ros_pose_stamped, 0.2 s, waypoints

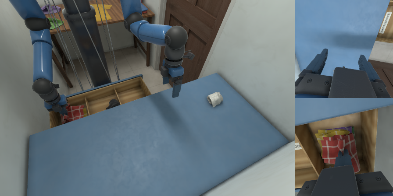R 285 -257 724, 0 0 -100, 0 -100 0, 2. L 522 264 959, 14 -1 -99, -99 7 -14, 87. Base. Camera 868 -17 1444, -55 27 -79, 41 91 2
right_pose: {position: {x: 0.2848, y: -0.2569, z: 0.7244}, orientation: {x: 1.000, y: -0.001, z: -0.002, w: 0.002}}
right_gripper: {position: 0.0024}
left_pose: {position: {x: 0.5223, y: 0.2636, z: 0.9590}, orientation: {x: -0.679, y: 0.730, z: -0.052, w: 0.050}}
left_gripper: {position: 0.0869}
base: {forward: 0.0000, left: 0.0000, turn_left: 0.000}

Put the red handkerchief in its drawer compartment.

right_pose: {position: {x: 0.2849, y: -0.2470, z: 0.7184}, orientation: {x: 1.000, y: -0.002, z: -0.001, w: 0.000}}
right_gripper: {position: 0.0000}
left_pose: {position: {x: 0.5224, y: 0.2636, z: 0.9589}, orientation: {x: -0.679, y: 0.730, z: -0.051, w: 0.051}}
base: {forward: 0.0000, left: 0.0001, turn_left: 0.000}
